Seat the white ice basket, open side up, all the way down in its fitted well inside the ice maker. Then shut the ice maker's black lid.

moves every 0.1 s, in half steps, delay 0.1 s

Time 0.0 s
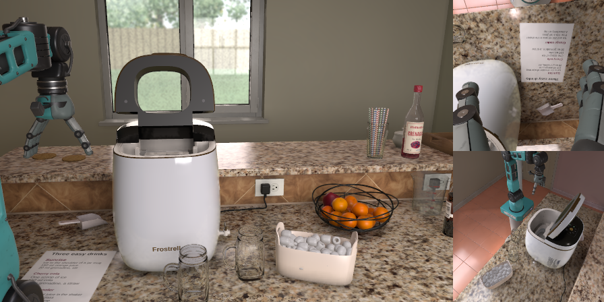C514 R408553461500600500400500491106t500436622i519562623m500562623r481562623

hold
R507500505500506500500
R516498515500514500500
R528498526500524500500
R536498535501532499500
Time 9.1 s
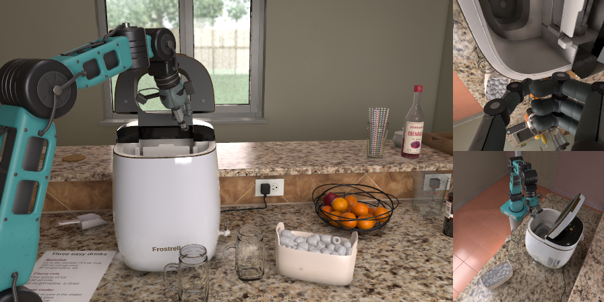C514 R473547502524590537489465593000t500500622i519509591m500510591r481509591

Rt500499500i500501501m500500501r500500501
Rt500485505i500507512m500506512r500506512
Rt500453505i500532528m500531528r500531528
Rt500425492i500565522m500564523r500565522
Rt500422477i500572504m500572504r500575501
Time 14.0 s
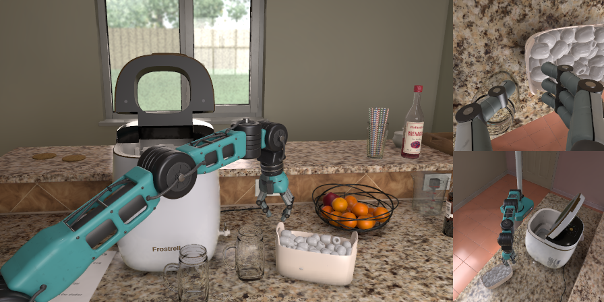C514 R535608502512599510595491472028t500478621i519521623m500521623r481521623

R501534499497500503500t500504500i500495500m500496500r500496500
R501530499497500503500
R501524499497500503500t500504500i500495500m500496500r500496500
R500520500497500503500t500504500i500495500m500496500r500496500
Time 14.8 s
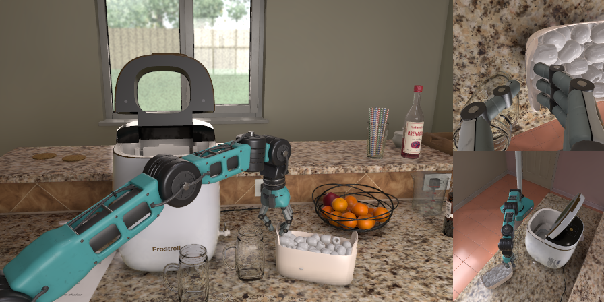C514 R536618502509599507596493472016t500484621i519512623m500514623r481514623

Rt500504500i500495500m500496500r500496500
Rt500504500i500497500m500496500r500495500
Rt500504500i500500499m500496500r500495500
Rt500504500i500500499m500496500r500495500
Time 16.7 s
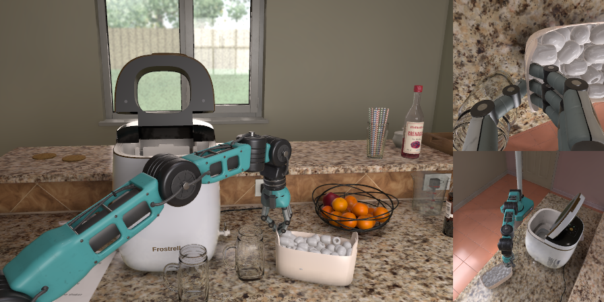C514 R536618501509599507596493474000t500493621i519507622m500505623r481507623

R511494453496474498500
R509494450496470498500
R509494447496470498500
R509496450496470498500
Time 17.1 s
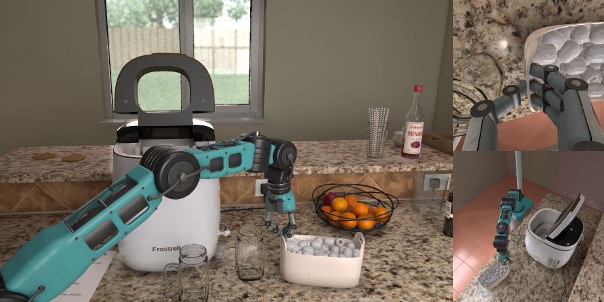C514 R538617492509599507599492492000t500493621i519507622m500505623r481506623

R506496449496470498500
R503496449496470498500
R497498449496470498500
R493496447494470500500
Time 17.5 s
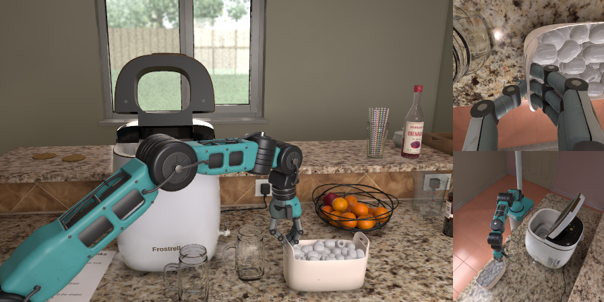C514 R540618481509599506599491514000t500493621i519507622m500505623r481506623

R485496447494472500500
R478496448497474500500
R469496450497478500500
R467498454496482501500
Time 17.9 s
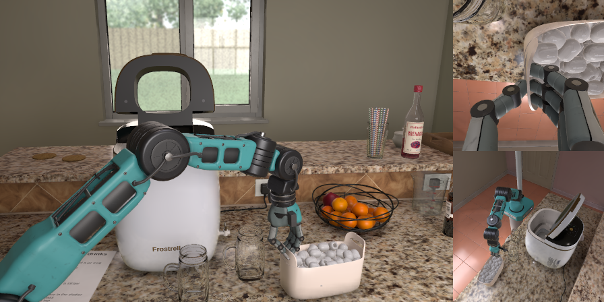C514 R537617470508600505594491534000t500493621i519507622m500505623r481507623

R465500464496486501500
R468500467497490500500
R474498477497494500500
R485498486
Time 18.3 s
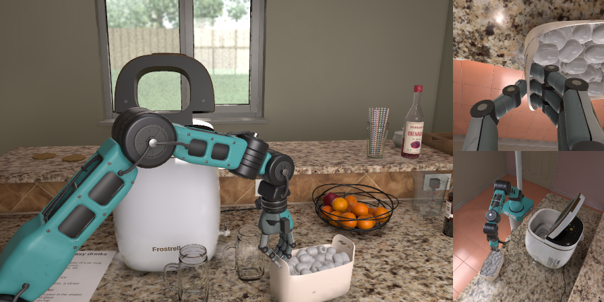C514 R530618462507600505589491544000t500493621i519507622m500505623r481506623

R495498494
hold
hold
hold
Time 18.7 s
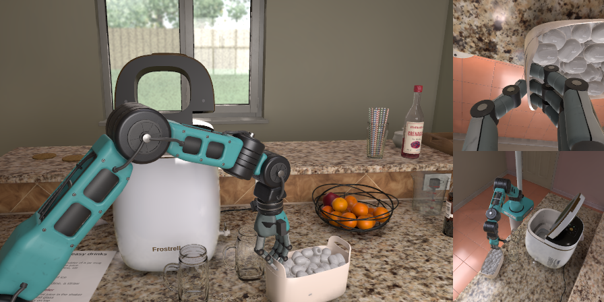C514 R528618460507600504589492545000t500493621i519507622m500505623r481506623

R499498501499498499500m500486493r500484492
Rt500518490i500490496m500489495r500488494
R500496500t500506497i500496499m500496498r500496498
Rt500499500i500499500m500501500r500501500
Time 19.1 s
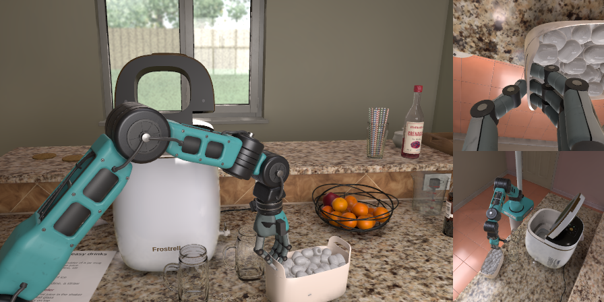C514 R528618460507600504589492545000t500493621i519507622m500505623r481506623

R500492500i500501500
R500488500m500501500r500501500
R500474500t500500499i500501500m500501500r500502500
R501458501t500499499i500503500m500503500r500504500
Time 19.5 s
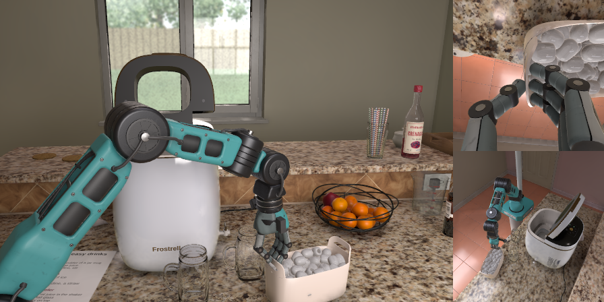C514 R528616460507600504589492545002t500490622i519509623m500507623r481507623

R503450503500496500500t500494500i500507500m500508500r500508500
R505454503500490500500t500489500i500511500m500511500r500511499
R512468505499478499500t500487501i500513501m500513501r500512500
R518484508496468498500t500486501i500513501m500514501r500513500
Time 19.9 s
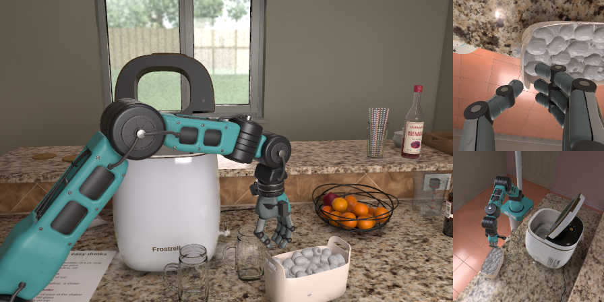C514 R529606460508600504586491550015t500485621i519516623m500514623r481515623

R522498510496462498500t500486500i500513500m500514500r500513500
R519502510499460499500t500486500i500513500m500513500r500513500
R521500508497460497500t500486500i500513500m500513500r500512500
R521500511497462497500t500486500i500513500m500513500r500512500
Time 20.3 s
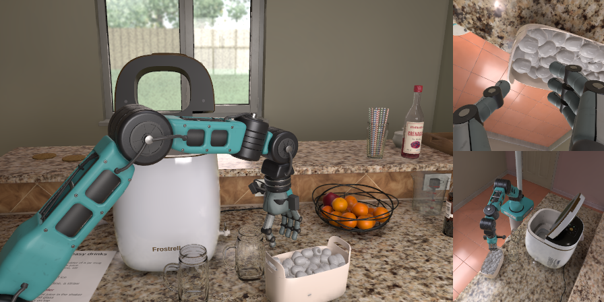C514 R533605462508600504569491572044t500470622i519530623m500529623r481530623

R521502511497462497500t500486500i500513500m500513500r500512500
R522502510497460497500t500486500i500513500m500512500r500513500
R521500511497460497500t500486500i500512500m500512500r500513500
R521500511497460497500t500487500i500512500m500512500r500513500
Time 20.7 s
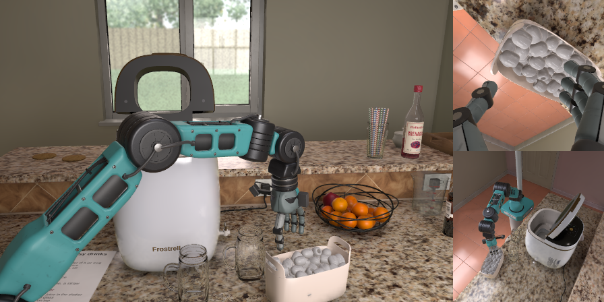C514 R538605465509600505545492589073t500456622i519545624m500544624r481544624

R521502508497462497500t500487500i500512500m500512500r500512500
R522502510497462497500t500489500i500512499m500512499r500510500
R521502511497462497500t500487498i500512497m500511498r500511498
R521500511496460496500t500489497i500511495m500512496r500511496
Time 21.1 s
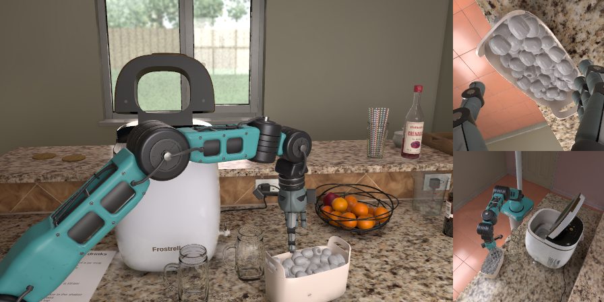C514 R542606467509599505519493598102t500442622i519560623m500558623r481558624

R519500510495460497500t500487495i500511494m500512495r500512495
R521500511496462498500t500488493i500510494m500511494r500511494
R521502511497462497500t500491495i500506497
R521502508496462496500
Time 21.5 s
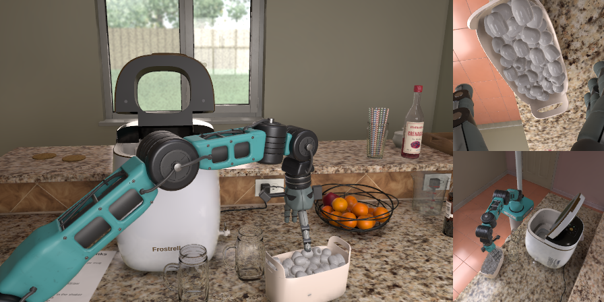C514 R546606469510599505490496599106t500429618i519572617m500571618r481571618

R519500510496460496500
R521502511497462497500
R518500508497468497500
R514502506497474497500
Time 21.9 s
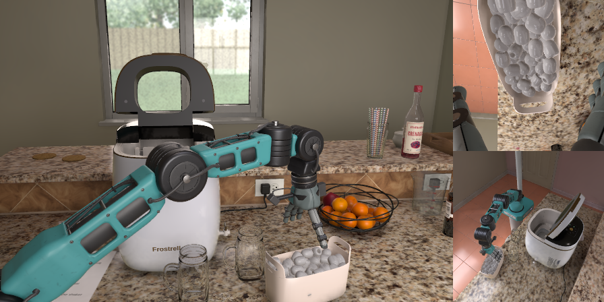C514 R551606471511599506463499593106t500425615i519574617m500574616r481573616

R507500505499486499500
hold
hold
R500500500500500500500
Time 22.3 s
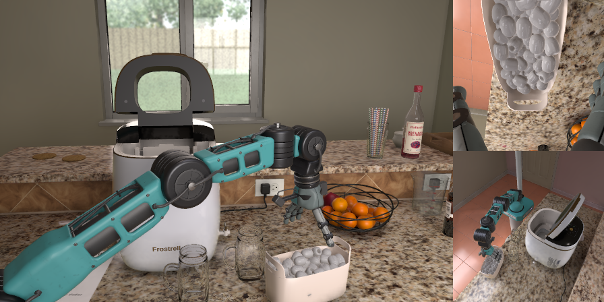C514 R552606472511599506455500589106t500425615i519574617m500574616r481573616

R500502500
R499512499498502504500
R499522496497504505500
R500536497497506508500
R499540499495506510500
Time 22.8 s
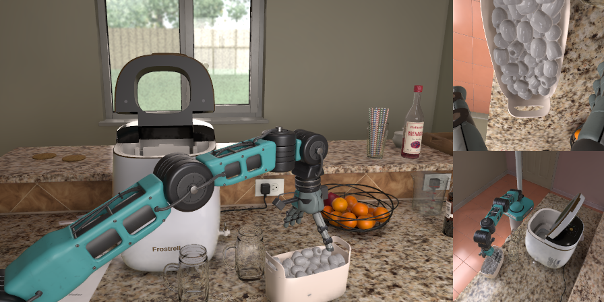C514 R552609471509600504456500590106t500425615i519574617m500574616r481573616

R500546497495504510500
R499542499497502505500
R500542497497502505500
R500542500497502505500t500503502i500497502m500499501r500499501
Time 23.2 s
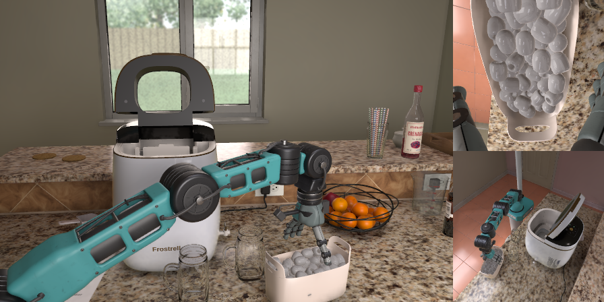C514 R552618471503600501459500591106t500425615i519574617m500574616r481573616

R500540500498500504500t500506504i500493504m500495503r500496503
R500532500500500503500t500509506i500490506m500492505r500492505
R500526500t500512505i500489505m500489506r500490506
R500520500t500513504i500488504m500489505r500488505
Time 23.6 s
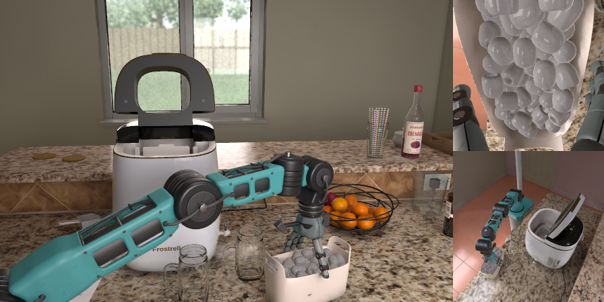C514 R552626471500600500459500591106t500430619i519567621m500569619r481569620

R500510500t500514502i500488502m500489503r500488503
R500506500t500502500i500498501m500502499r500497500
Rt500509504i500493503m500498501r500498501
R500504500t500522508i500487505m500492504r500493504
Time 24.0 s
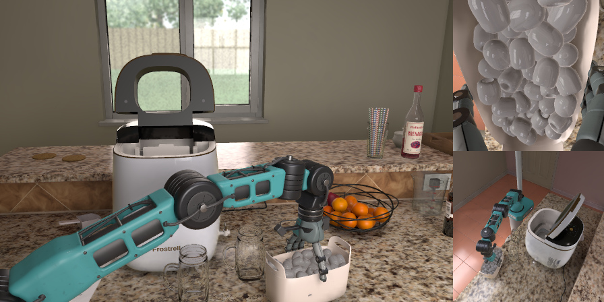C514 R552628471500600501459499591106t500436620i519562622m500564622r481562622

R500504500t500533508i500480506m500484505r500486505
Rm500486505r500485505
Rt500537506i500476503m500481505r500480505
hold
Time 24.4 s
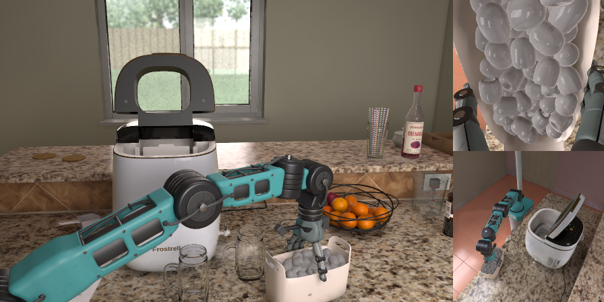C514 R552627471500600500459500591106t500437621i519562623m500563622r481563622

Rt500536506r500481505
Ri500478504m500482505
Ri500478504m500481505r500480505
hold
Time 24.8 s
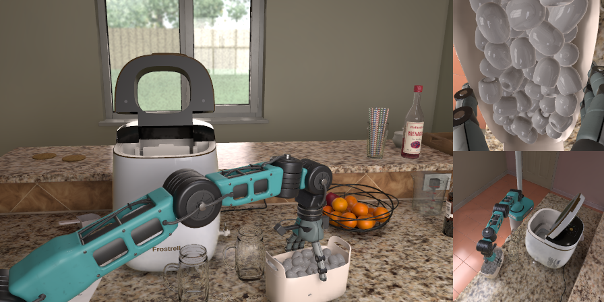C514 R552627471501600500459500591106t500436621i519560622m500562623r481562623

hold
hold
hold
hold
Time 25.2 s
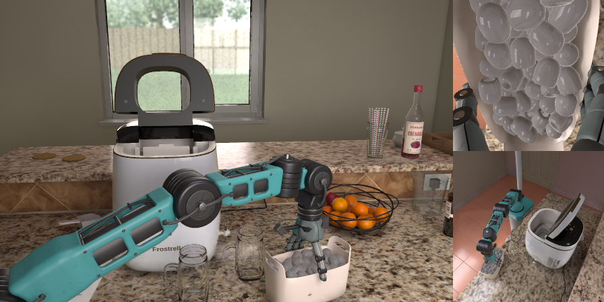C514 R552627471501600500459501591106t500436621i519560622m500562623r481562623

hold
hold
hold
R500498497
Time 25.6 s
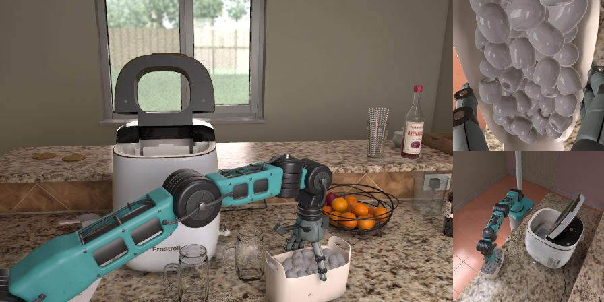C514 R552627471501600500459501591106t500436621i519560622m500562623r481562623

R499488499
R497470497
R493450495501500499500
R488422492503502495500
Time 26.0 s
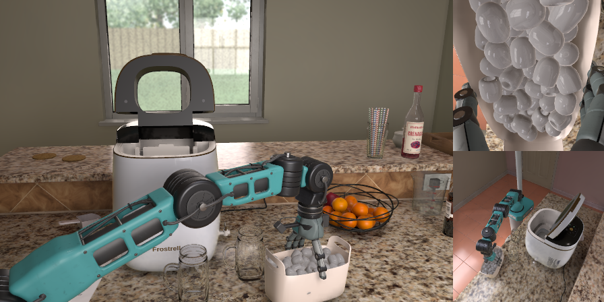C514 R551625471500600500459500591106t500436621i519560622m500562623r481561623

R482400492505502493500
R479384489506502492500
R477384489505502493500
R474388489503502492500
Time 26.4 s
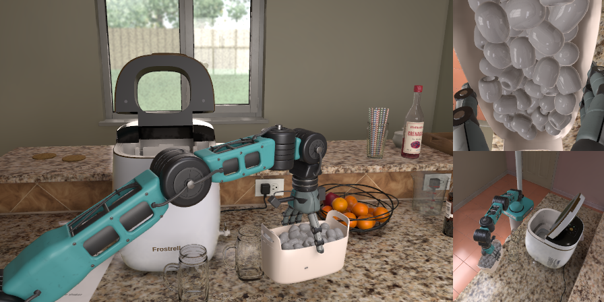C514 R548605469505600503460499592106t500436621i519560622m500562623r481561623

R471388488503504492500
R464390492505504493500
R456392496505506493500
R449396497505508493500
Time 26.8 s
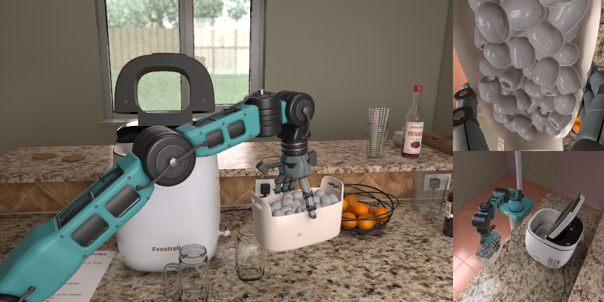C514 R541583467511599506463499593106t500436621i519560622m500562623r481561623

R442400498506508495500
R436404500504508496500
R432408502504510496500
R432408499506510498500
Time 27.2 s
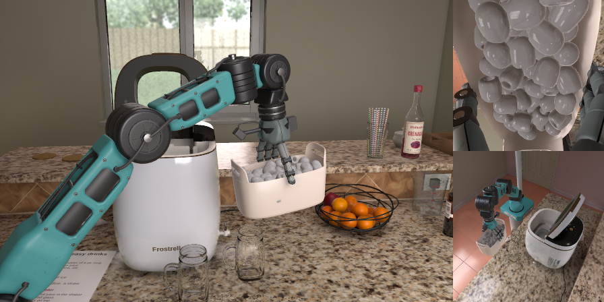C514 R529563467515599509469497595106t500436621i519560622m500562623r481561623

R429408501507510496500
R429412507506510498500
R423416512507510499500
R419430526507508499500
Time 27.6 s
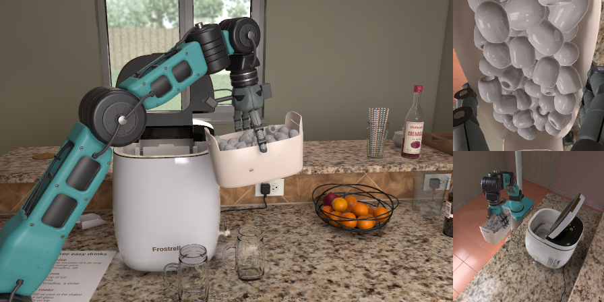C514 R515545467518598512476493597106t500436621i519560622m500561623r481561623

R413444540508506501500
R415464554507506502500
R414480563507506505500
R414492569507504505500
